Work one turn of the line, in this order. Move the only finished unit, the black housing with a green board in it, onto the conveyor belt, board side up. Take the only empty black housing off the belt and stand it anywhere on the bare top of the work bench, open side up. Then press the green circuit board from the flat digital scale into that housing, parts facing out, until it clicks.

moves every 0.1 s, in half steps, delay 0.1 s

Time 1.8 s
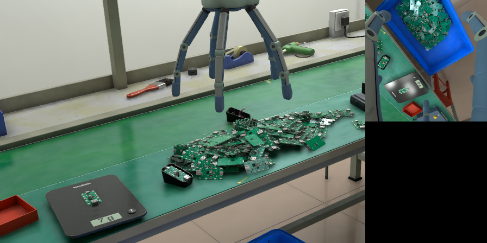C521 R518565462500600500419500441182t500400692i595469692m559581692r441581692l405469692e564470480

hold
R498506504t500506500i494502500m497495500r503495500l506502500
R493512510502498501500t500512500i489504500m493491500r507491500l511504500
R485524526503494504500t500511500i489503500m493491500r507491500l511503500
R476540540503490504500t500508500i490503500m494491500r506491500l510503500
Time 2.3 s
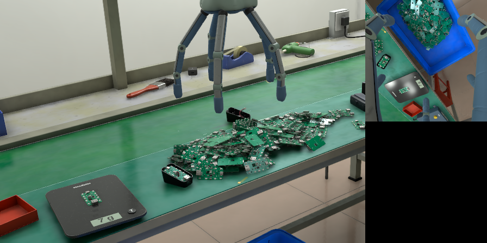C521 R517567464499600501420500440168t500410692i586472692m553573692r447573692l414472692e563471481

R467552553504486506500t500505500i490503500m494491500r506491500l510503500
R457560561505484509500t500505500i490503500m494491500r506491500l510503500
R455562565505484509500t500506500i490503500m494491500r506491500l510503500
R456564567505484509500t500508500i490503500m494491500r506491500l510503500
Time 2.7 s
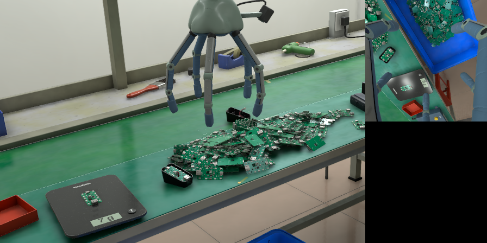C521 R510578475496600503426499432144t500418692i573476692m545562692r455562692l427476692e559477485

R456568567505484509500t500508500i490503500m494491500r506491500l510503500
R457568568505484509500t500509500i489503500m493491500r507491500l511503500
R453566568506484510500t500509500i489503500m493491500r507491500l511503500
R456566567506484510500t500509500i489504500m493491500r507491500l511504500
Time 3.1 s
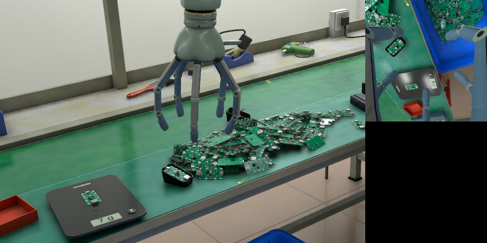C521 R500592489490599506435498424117t500430692i559481692m536550692r464550692l441481692e554488493

R458568566505482509500t500509500i489504500m493491500r507491500l511504500
R457566568505484509500t500509500i490503500m494492500r506492500l510503500
R459564565505484509500t500510500i495502500m497496500r503496500l505502500
R462554555505486509500t500510500i497501500m498497500r502497500l503501500
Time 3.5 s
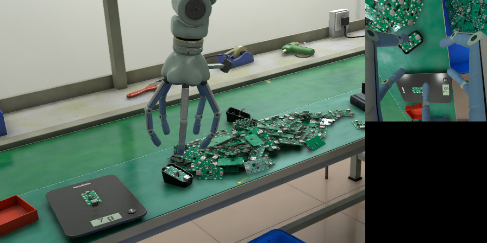C521 R490606503485599508444498417090t500442692i546485692m528539692r472539692l454485692e549502502

R473544545505490509500t500500499l502501500
R483530530504494506500t500509498i484505497m490487497r510487497l516505497
R488514514t500504500i499500500m500499500r500499500l501500500
R496506504499498502500t500505500
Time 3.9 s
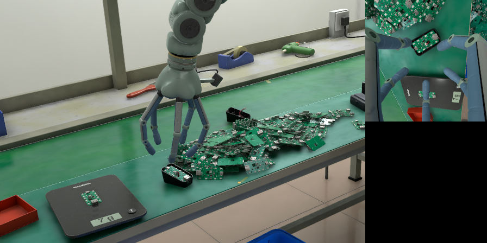C521 R485614511480598509450498413070t500452690i536488690m522531690r478531690l464488690e547512508

Rt500501501
R500498500
hold
R502502501
R504510502501502498500
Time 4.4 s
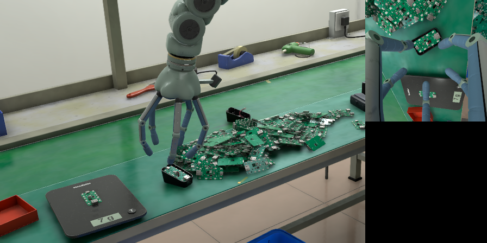C521 R484614512479597508451497413078t500454692i543486692m526536692r474536692l457486692e546512509

R504520502501506498500
R504536502502508496500
R504546502504508497500
R504552502e499554488
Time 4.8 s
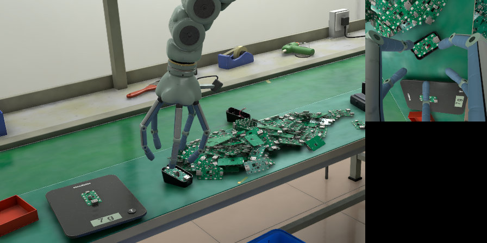C521 R485618512481598510448498415078t500454692i543486692m526536692r473536692l457486692e546517508

R504552502500502500500e501550489
R502542501e500544496
R502534501e501536498
R500522500e501522503
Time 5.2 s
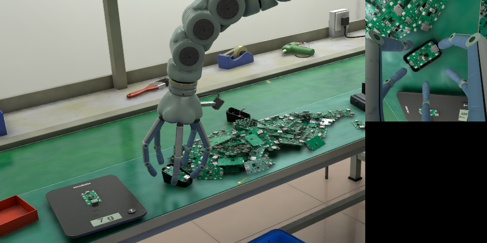C521 R486628513483598511446499416078t500454692i543486692m527536692r473536692l457486692e546528507

R498512499
hold
hold
Rt500504500i496501500m498497500r502497500l504501500
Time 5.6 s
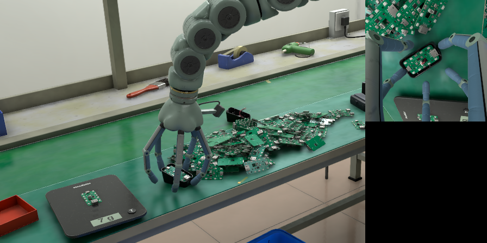C521 R486632512482598511446499416078t500454692i543486692m527536692r473536692l457486692e546531507

Rt500509500i491503500m494492500r506492500l509503500
Rt500512500i488504500m493490500r507490500l512504500
Rt500512500i500500499m492490500r508490500l501500500
Rt500500499i501500499m492490500r508490500l500500499
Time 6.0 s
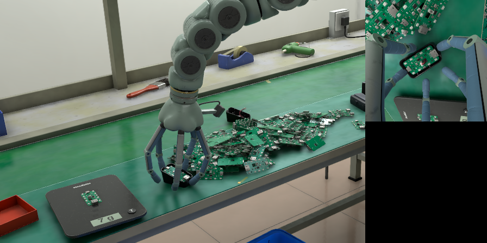C521 R486632513482598511446499416061t500462692i539487692m521529692r479529692l461487692e546531507

Rt500499499m492490500r508490500
Rt500505499i493502499m498498499r502498499l507502499
Rt500512499i487504498m497496497r503496497l513504498
Rt500515497i481506496m495493495r505493495l519506496
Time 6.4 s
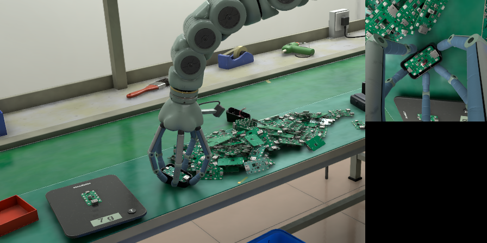C521 R486632513482598511446499416042t500464691i540487691m513518692r487518692l461487692e546531507

Ri481506495m494492496r506492496l519506495
Ri481506495m496495497r504495497l519506495
R500494500t500513496i482506496m497496498r503496498l518506495
R500484500
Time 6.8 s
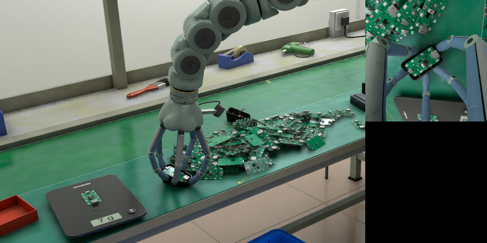C521 R486632513482598511446499416035t500467692i538488691m511515688r489515689l463488692e546531507

R500468500
R500456500
R502450501
R498448499
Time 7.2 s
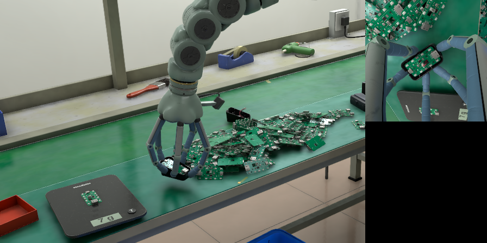C521 R486626513482598511446499416035t500467691i538488691m511515688r489516688l463488691e546524507

R498456499i482505496m498496499r502496499l518505496
R502474501
R500488500501500498500
hold
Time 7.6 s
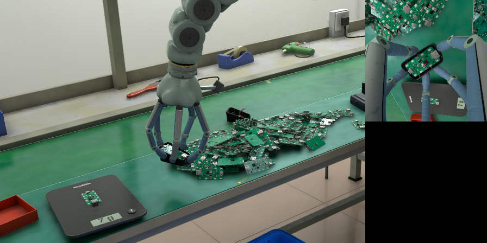C521 R486617513482598511446499416036t500467691i538488691m511516689r489516689l463488691e546515507

R500500500i482505496m498496499l518505496
Ri482505496m498496499l518504496
Ri482505496m498496499l518504496
Ri482505496m498496499r502496499l518504496
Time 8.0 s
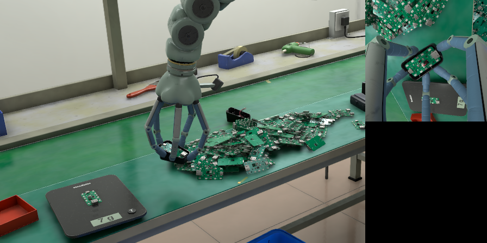C521 R486617513482598511446500416036t500467691i538488691m511516689r489516689l463488691e546516507

R501498503i482504496m498496499r502496499l518504496
R504494511i482504496m498495498r502496499l518504496
R506486525500498500500i482504496m498495498r502496498l518504495
R509476549500494500500i482504495m498495498r502496498l518504495
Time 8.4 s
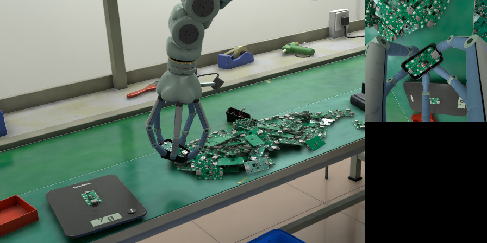C521 R486616514482598511446500416036t500467691i538488691m511515689r488516689l463488691e546515508

R509464571500492500500i481504496m499496499r502496499l518504496
R518456591498490499500i481504496m499496499r502496499l518504496
R519448601498490499500i482504496m499496498r502496499l518504496
R522450605501490498500i481504496m499495498r502496499l518504496
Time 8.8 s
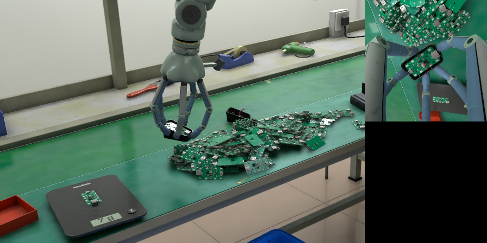C521 R489608530481598509451499413036t500467691i538488691m511516689r488516689l463488691e547505518

R517448602500490500500i481504496m499495499r502496499l518504496
R518450600500490500500t500513496i481504496m499496499r502496499l518504496
R520450604501490498500i481504496m499496499r502496499l518504496
R519450603501488498500i481504496m499495499r502496499l518503496
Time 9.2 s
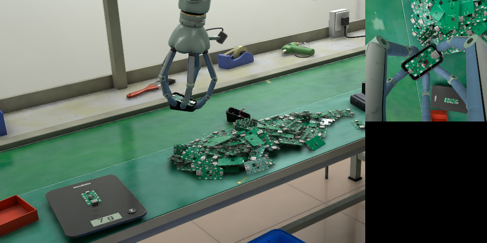C521 R493598551481598508458499409036t500467691i538488691m511516689r488516689l463488691e551495534

R519452601500488500500i481504496m499495499r502496499l518503496
R521452602500490500500i481504496m499495498r502496498l519503496
R519450601501490498500i481504496m499495498r502496498l519503496
R518448605501490498500i481504496m499496499r501496499l518503496e519496561
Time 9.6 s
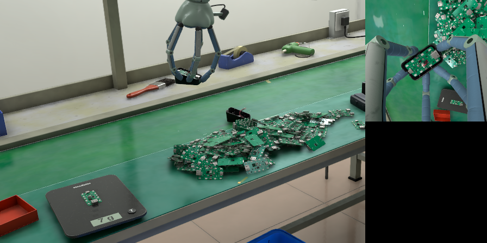C521 R497587572480598507465499406036t500467691i538488691m511515689r489516689l463488691e556488549

R520452604501490498500i481504496m499496499r501496499l519503496e520504559
R517456593500490500500i481504496m499496499r501496499l519503496e518512558
R514462580500492500500i481504496m499495499r501496499l519503496e515518552
R509472554500494500500i481504496m499495499r501496499l519503496e508518538
